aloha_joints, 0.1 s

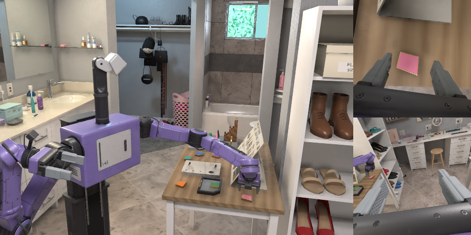R joints 1 39 -115 140 70 106 -39, 350 -352 391, 82 55 -18, 55 -83 -2, 94. L joints 79 35 96 53 8 132 77, 605 426 64, -20 51 -84, 94 35 0, 73. Torso joints 742. Base. Camera 1124 -835 809, -59 76 -28, 79 61 1
[1.382, 0.619, 1.681, 0.919, 0.141, 2.312, 1.339, 0.78, 0.016, 0.676, -2.007, 2.452, 1.227, 1.847, -0.680, 1.00, 0.742, 0.000, 0.000, 0.000]

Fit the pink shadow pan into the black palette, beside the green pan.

[1.366, 0.629, 1.690, 0.933, 0.141, 2.298, 1.354, 0.78, 0.016, 0.676, -2.006, 2.452, 1.228, 1.847, -0.680, 1.00, 0.742, 0.000, 0.000, 0.000]
